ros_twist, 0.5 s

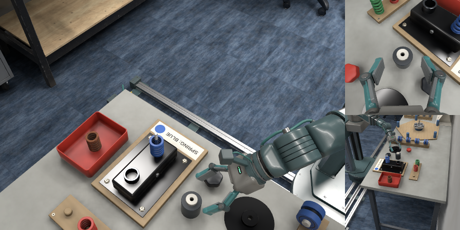R 596 -360 83, 54 -53 -65, -70 -72 0, 72. Camera 902 -216 782, -49 -38 -78, -61 79 0

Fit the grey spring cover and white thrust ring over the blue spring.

twist: {linear: {x: 0.026, y: -0.023, z: -0.052}, angular: {x: 0.00, y: 0.00, z: 0.00}}
gripper: {position: 0.068}
